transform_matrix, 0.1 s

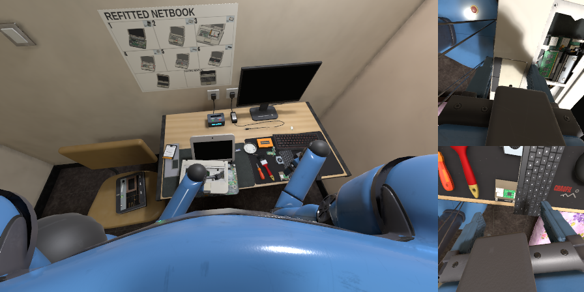R 348 -427 866, 0 0 -100, 34 -94 0, 94. L 302 78 837, 2 6 -100, 100 -9 1, 58. Base. Head -5 60. Camera 96 -5 1614, 49 -4 -87, -8 -100 0
right matrix: 0.941 0.338 0.001 0.348 0.338 -0.941 0.002 -0.427 0.002 -0.001 -1.000 0.866; gripper: 0.094
left matrix: 0.089 0.996 0.020 0.302 0.994 -0.091 0.061 0.078 0.062 0.014 -0.998 0.837; gripper: 0.058
base: 0.000 0.000 0.000
head: -0.081 1.051

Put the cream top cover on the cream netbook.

right matrix: 0.941 0.338 0.002 0.348 0.338 -0.941 0.002 -0.428 0.002 -0.002 -1.000 0.866
left matrix: 0.020 1.000 0.004 0.297 1.000 -0.020 0.019 0.030 0.019 0.004 -1.000 0.820; gripper: 0.040
